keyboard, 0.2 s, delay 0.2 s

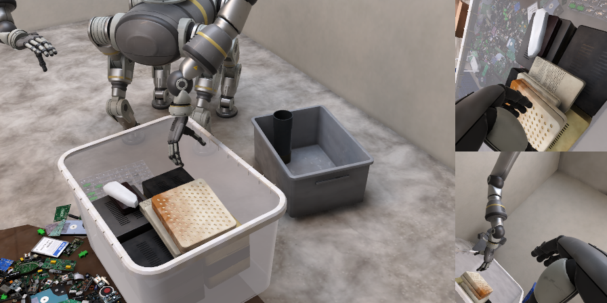R -567 633 1428, 56 69 -46, 55 -72 -41, 81, tips 12 -11 103, 18 89 104, 3 90 105, -11 90 102, -23 85 87. L -129 821 1185, 56 82 -12, 76 -44 48, 74, tips 12 4 104, 18 -83 105, 4 -83 105, -10 -83 102, -23 -83 88. Camera 1151, -2 57 82, 100 3 0

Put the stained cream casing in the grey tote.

R> x1 L> d6 f2 s1 k1 e15 l7
